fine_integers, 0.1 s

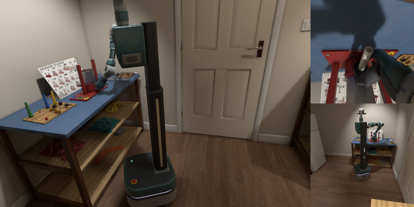R 322 -496 841, 62 -76 -18, 22 39 -89, 53, tips 15 12 124, 24 81 125, 6 81 125, -10 41 64, -22 40 58. Base. Camera 89 1136 1349, -15 -89 -43, -98 19 -7
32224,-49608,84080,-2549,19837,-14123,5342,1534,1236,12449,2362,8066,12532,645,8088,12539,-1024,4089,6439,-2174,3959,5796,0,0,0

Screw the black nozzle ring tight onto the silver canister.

32123,-49574,84028,-4129,19464,-16000,4407,1535,1656,12447,2363,7647,12529,645,7588,12539,-974,4001,6572,-2154,3887,6001,-7,5,-1
